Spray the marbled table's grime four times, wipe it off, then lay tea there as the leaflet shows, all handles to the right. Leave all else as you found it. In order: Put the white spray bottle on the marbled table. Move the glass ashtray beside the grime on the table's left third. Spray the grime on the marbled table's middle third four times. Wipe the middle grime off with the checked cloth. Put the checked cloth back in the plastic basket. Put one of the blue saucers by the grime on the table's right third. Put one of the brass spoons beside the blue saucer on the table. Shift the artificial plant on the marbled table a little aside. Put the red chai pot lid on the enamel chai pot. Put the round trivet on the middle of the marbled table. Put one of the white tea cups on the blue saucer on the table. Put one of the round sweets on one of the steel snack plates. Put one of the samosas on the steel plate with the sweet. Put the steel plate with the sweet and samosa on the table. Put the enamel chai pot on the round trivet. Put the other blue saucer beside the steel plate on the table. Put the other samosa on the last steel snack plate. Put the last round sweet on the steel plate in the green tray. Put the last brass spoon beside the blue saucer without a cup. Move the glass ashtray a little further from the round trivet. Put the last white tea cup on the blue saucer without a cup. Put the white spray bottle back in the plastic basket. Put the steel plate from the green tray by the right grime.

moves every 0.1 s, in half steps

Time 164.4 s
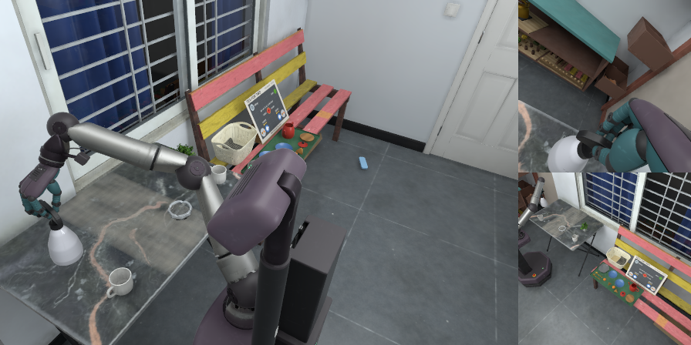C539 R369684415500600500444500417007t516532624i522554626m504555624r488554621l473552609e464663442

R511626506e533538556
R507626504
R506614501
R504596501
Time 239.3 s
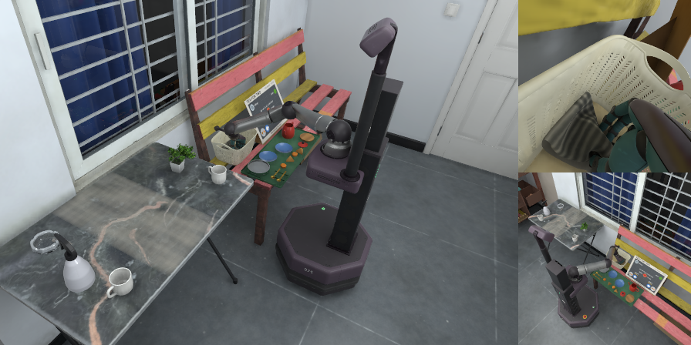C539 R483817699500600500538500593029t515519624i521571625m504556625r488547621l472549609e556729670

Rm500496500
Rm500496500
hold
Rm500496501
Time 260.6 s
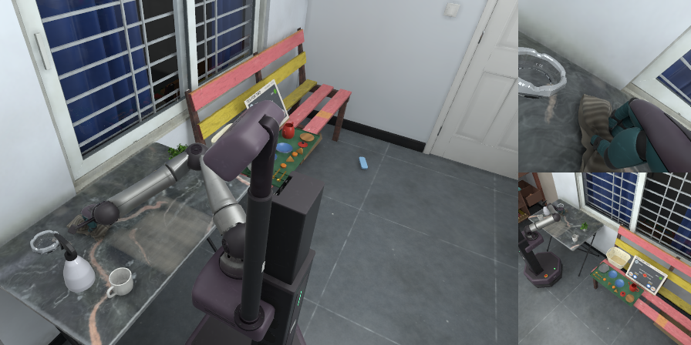C539 R363757469486598514430480568000t526543621i518561625m503547625r488547622l473549609e457691500

R625504433493494492500e546478516
R604504445e536482512
R572504462495496495500e523490507
R544504479497498495500
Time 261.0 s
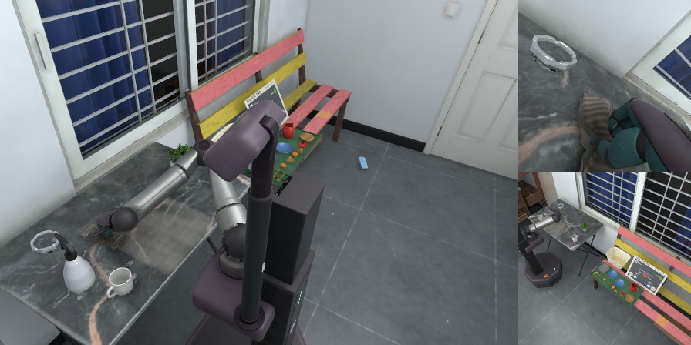C539 R378757461487599512428483567000t526543621i518561625m503547625r488547622l473549609e463688503

hold
hold
hold
hold
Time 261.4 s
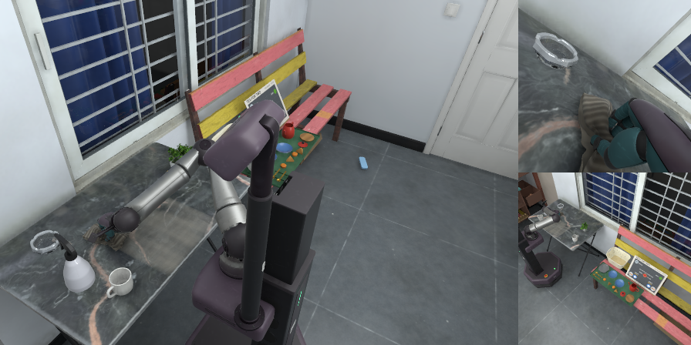C539 R380757461488599511428484567000t526543621i518561625m503547625r488547622l473549609e464688503

R493504523500504500500
R483504550502506500500
R469504585502512502500e520510513
R457502611503516503500e521514515
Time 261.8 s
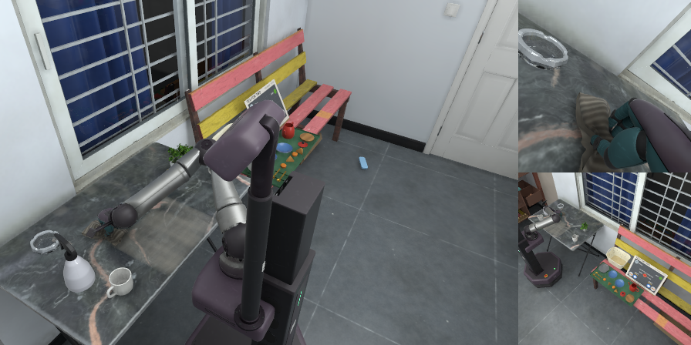C539 R376757469488599512430483570000t526543621i518561625m504546625r488547622l473549609e465688504

R451502629505518503500e519518514
R448502636505518503500e514518511
R447502638505518505500e510518510
R447502638505518505500e501518506
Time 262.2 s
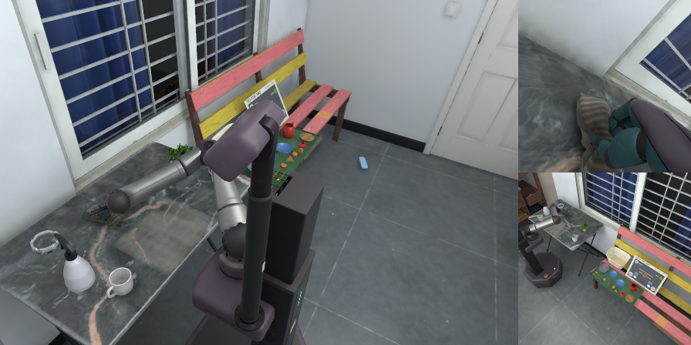C539 R369757487488598515437480575000t526543621i518561625m504546625r488547622l473549609e468690505

R447502638505518505500e493522505
R447502638507518506500e485528503
R447502638507518506500
R447502638507520504500
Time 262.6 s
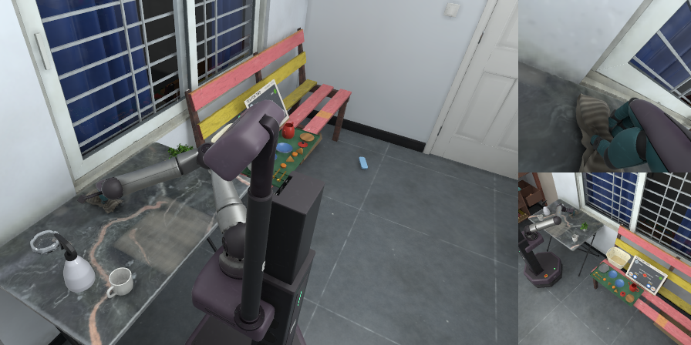C539 R359757511487597520446476580000t526543621i518561625m504546625r488547622l473549609e466694506

R447502638505520503500
R444502633505518505500e455536488
R434502606505512505500e445540482
R423502571505504505500e434538473
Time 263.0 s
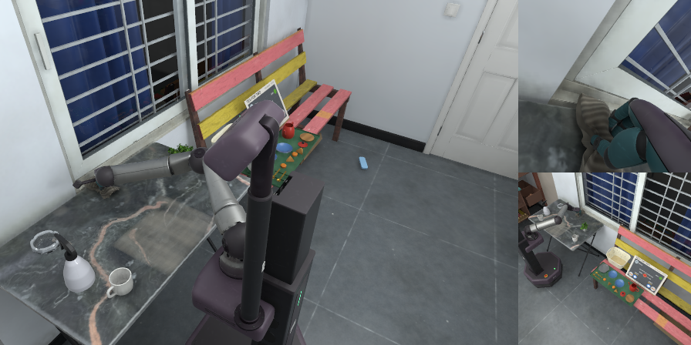C539 R350757530488596523453474584000t526543621i518561625m504546625r488547622l472549609e460698504

R425502516505498503500e437530470
R435502469503492503500
R445502435502488502500
R450502419502486502500
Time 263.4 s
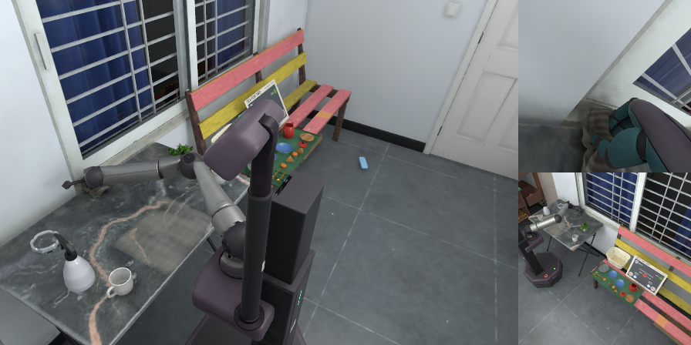C539 R339757527486596524450472582000t526543621i518561625m504546625r488547622l473549609e451701500

R454502412500484500500e462508475
R456502411500484500500
R456502411500484500500
R457502409500484500500
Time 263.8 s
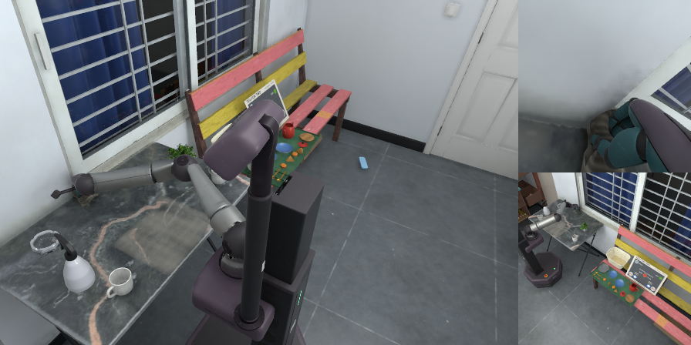C539 R333757516484596524445471578000t526543621i518561625m504546625r488547622l473549609e446702496

R455502408500484500500
R453502408500484500500e462510467
R454502410498484500500
R460502413498486500500
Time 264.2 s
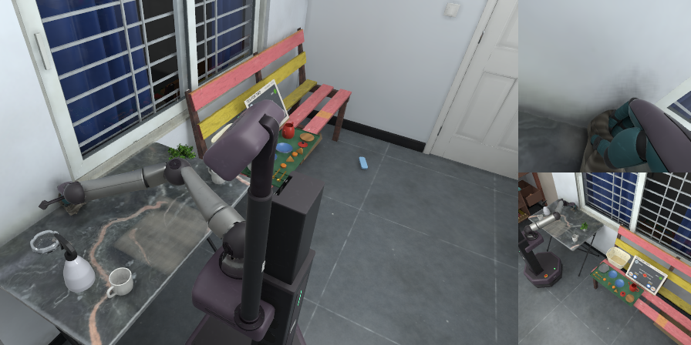C539 R325757501482596522438471573000t526544621i518561625m504546625r488547622l473549609e440702491

R480502434
R505498458
R533480479498498500500
R554456487496500499500e539470529
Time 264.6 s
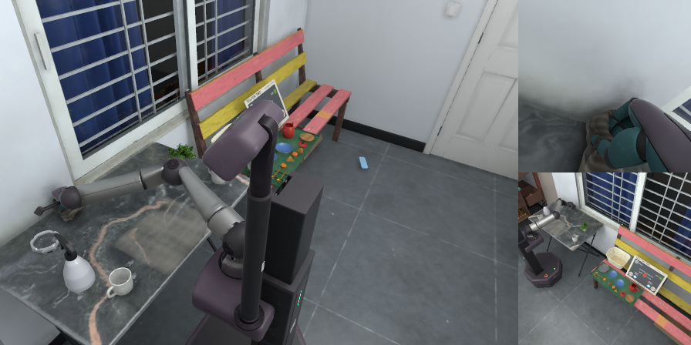C539 R326757494481596521435472571000t526544621i518561625m504546625r488547622l473549609e439701490

R563422483
R565400475497500497500
R555400471
R545416473497498495500e532448505
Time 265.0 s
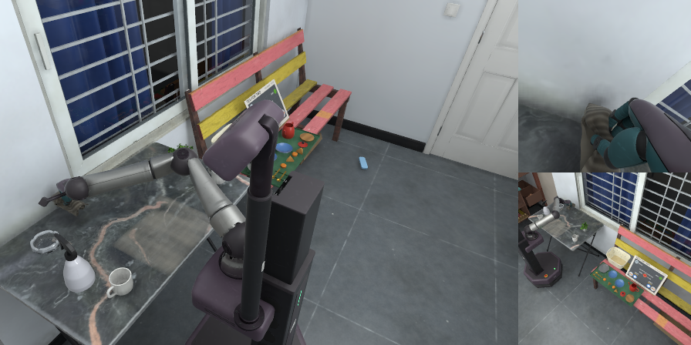C539 R335743490482596520435473571000t526544621i518561625m504546625r488547622l473549609e446692493

R529444482e520472504
R517470489
R507486495
R504494499500500500500
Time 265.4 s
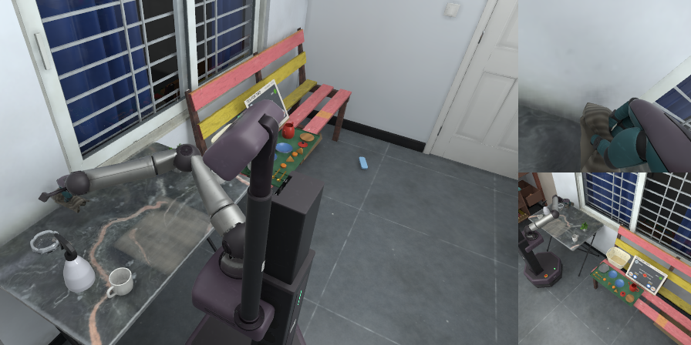C539 R337738488483597519435475571000t526544621i518561625m504546625r488547622l473549609e449688494

hold
hold
hold
hold
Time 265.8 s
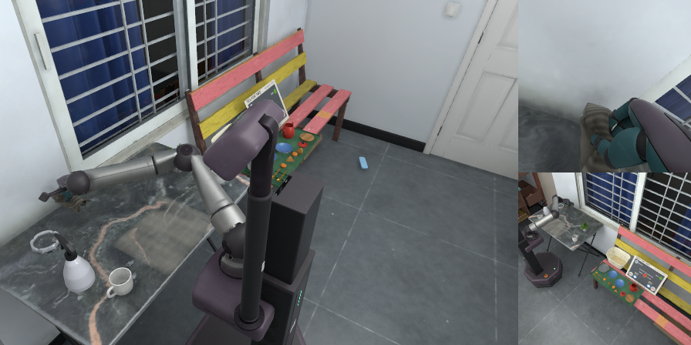C539 R338737488483597519435475571000t526544621i518561625m504546625r488547622l473549609e449688494

hold
hold
hold
hold
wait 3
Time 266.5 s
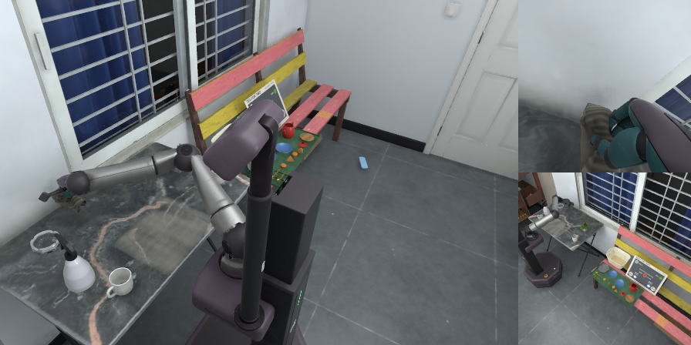C539 R338737488483597519435475571000t526544621i518561625m504546625r488547622l473549609e449688494

B496500500
B486500500
B472500500
B459500500
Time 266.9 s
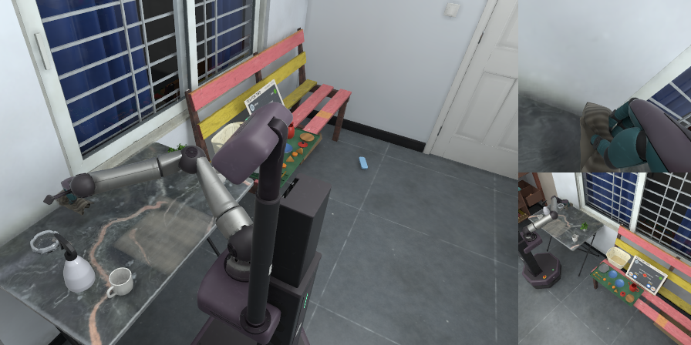C539 R342738486483597519434475571000t526544621i518561625m504546625r488547622l473549609e454688491

B449500499
B442500499
B439500499
B439500500
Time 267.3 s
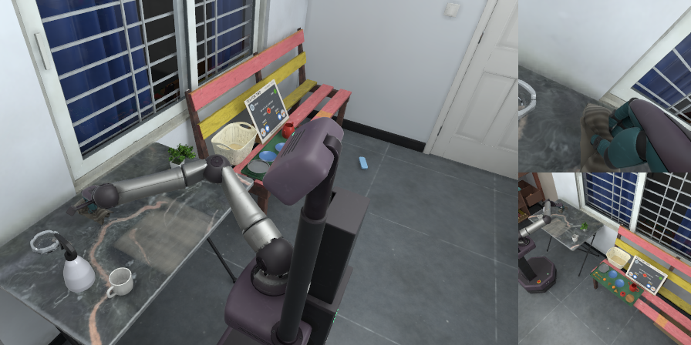C539 R364737475483597519435475571000t526544621i518561625m504546625r488547622l473549609e476688480

B443500500
B450500500
B460500500
B472500500
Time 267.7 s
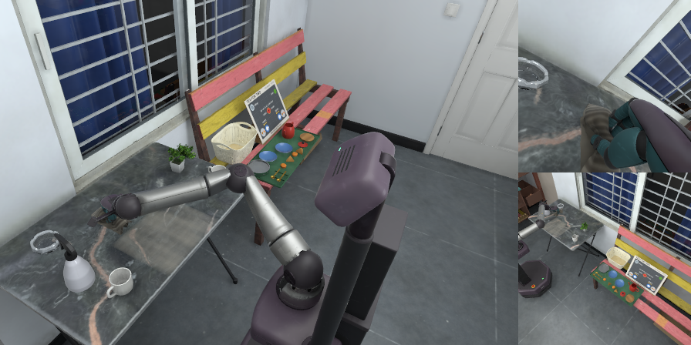C539 R384737464483597519435474571000t526544621i518561625m504546625r488547622l473549609e495688470

B486500500
hold
hold
hold
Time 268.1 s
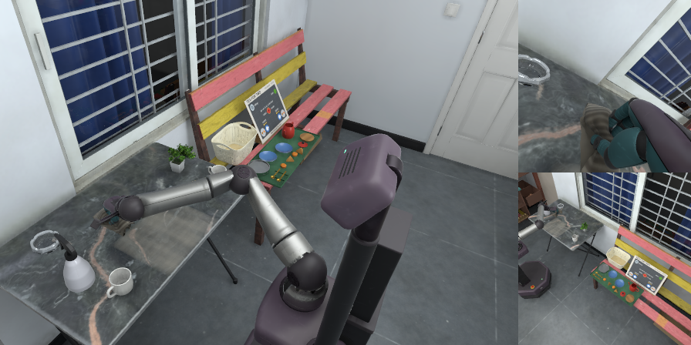C539 R386738463483597519435475571000t526544621i518561625m504546625r488547622l473549609e498688468

hold
hold
R500502500
R492526498497500497500
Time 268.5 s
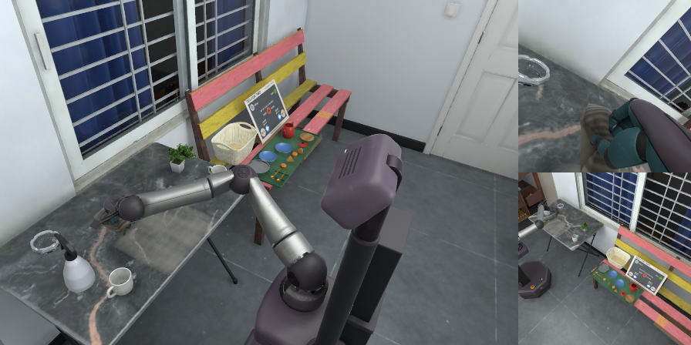C539 R387738463483597519435475571000t526544621i518561625m504546625r488547622l473549609e498688468

R481554494493498494500
R473584492490498492500e463550490
R472598488488496491500e465562492
R487590487490496492500
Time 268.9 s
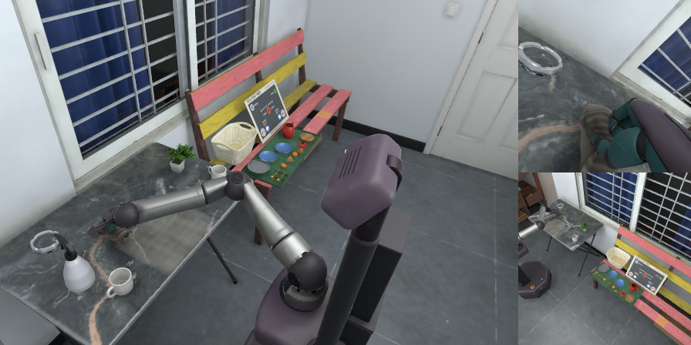C539 R383750461487598513433482572000t526544621i518561625m504546625r488547622l473549609e494694467

R510570484
R545542471
R579520458498496500500e539490529
R602506446e555480537
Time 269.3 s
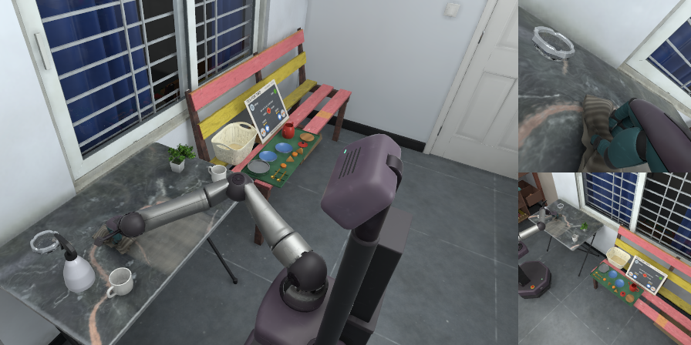C539 R389757457489599511431484571000t527544621i518561625m504546625r488547622l473549609e495697469

R613504443500496500500e558478535
R618502440500496500500e557476531
R620502440500496498500e557476529
R622502439498494498500
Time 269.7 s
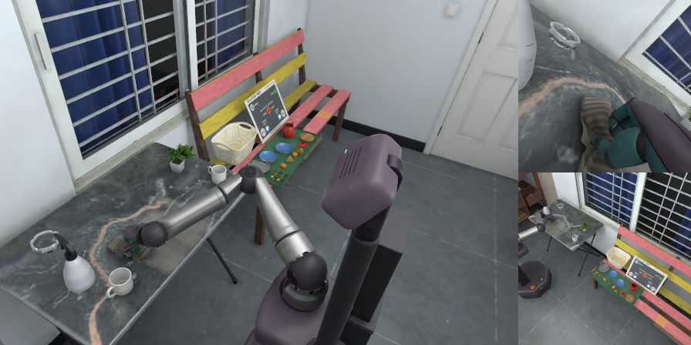C539 R407757447488599512430483569000t527544621i518561625m504546625r488547622l473549609e504693474

R622502439
R622502439498496498500e548476517
R620502438498496498500e544480516
R620502440500496498500e538484512
